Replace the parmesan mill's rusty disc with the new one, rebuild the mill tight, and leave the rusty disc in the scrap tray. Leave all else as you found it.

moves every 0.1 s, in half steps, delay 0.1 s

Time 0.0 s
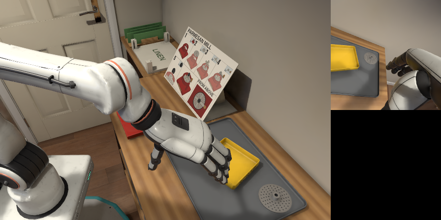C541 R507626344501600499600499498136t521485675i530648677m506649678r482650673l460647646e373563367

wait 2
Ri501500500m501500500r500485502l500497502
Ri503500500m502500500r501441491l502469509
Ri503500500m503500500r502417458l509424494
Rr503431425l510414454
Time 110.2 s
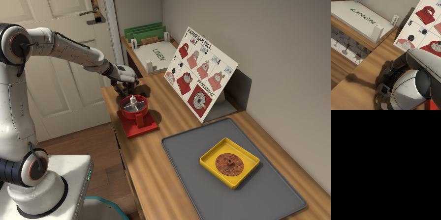C541 R438689510491598516587500550027t521542677i533590678m509590678r486557594l469556584e394568396

Rt500499500i501500500
Rt500501500i500499500m500500499
Rt501508498i499497499m500499499r500500499l501500499
Rt501514496i499494498m500497498r500500496l501501496
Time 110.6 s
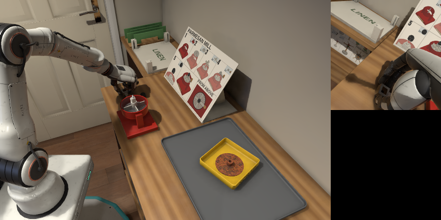C541 R438689510491598516587500550025t521542677i534589678m509589677r486557593l469556584e393568396

Rt501516496i499493498m500494498
Ri499492498r500500496l501501496
R500488498m499493498r500500496l501501497
R500472498r500500496l501501497
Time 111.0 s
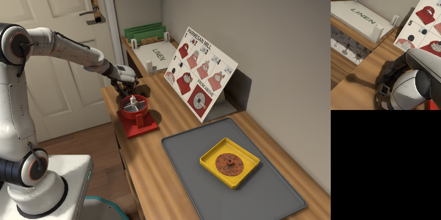C541 R438688510491598516587500550023t521545676i534589678m509589678r486557588l470557579e393568396

R500448498r500501496l500501497
R498428498496502500500r500501496l500500497
R498406500494504497500r499501496l500501497
R498398502492504497500
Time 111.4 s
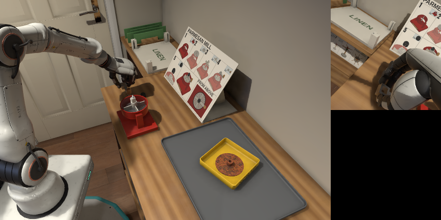C541 R438674510492599515588500548023t521544676i534589678m508589678r486558583l470558575e391566390

R501394494492504497500r499501497l500501497
R504394480492504497500
R514408459492502497500r500502498
R523424436492504497500
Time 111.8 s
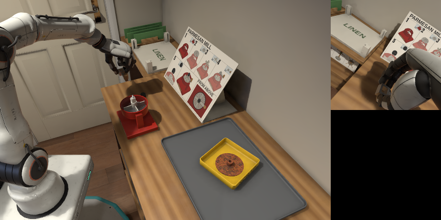C541 R440652505495599510589499546023t521544676i534589678m508589678r486559580l469559572e389564382

R531446415492504497500
R534468405492504497500r500502499
R537484399492504499500
R537494397492502499500
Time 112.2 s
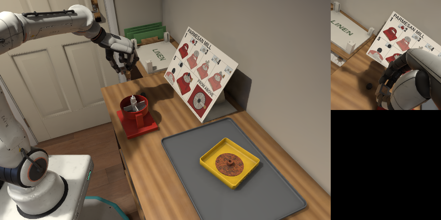C541 R447644486497600506590500543023t521544676i534589678m508589678r486561579l469559572e385562368

R537498397492502497500
R537500395492504497500
R534504403494504497500
R531506413494502497500
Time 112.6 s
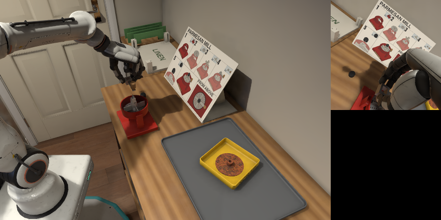C541 R455645465499600503591500541023t521544676i534589678m508589678r486561579l469559572e379562355

R523512434494502497500
R512520463
R506522484
hold
